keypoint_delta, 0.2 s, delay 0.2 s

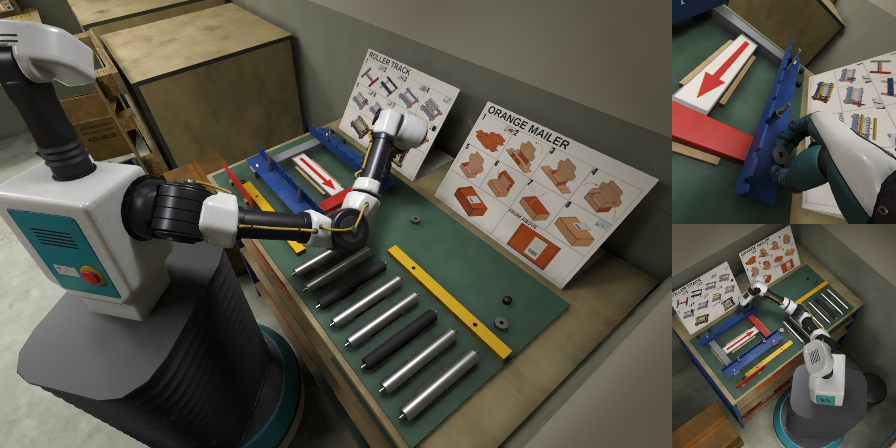R 98 693 869, -1 100 0, -43 -1 90, 24, tips 15 29 125, 25 69 126, 6 67 125, -10 40 66, -21 39 59. Base. Camera 757, -5 73 68, 100 6 0

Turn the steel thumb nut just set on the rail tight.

R513501511499499504503499495t500500500i498494499m500497500r500500500l501500500 B500500500
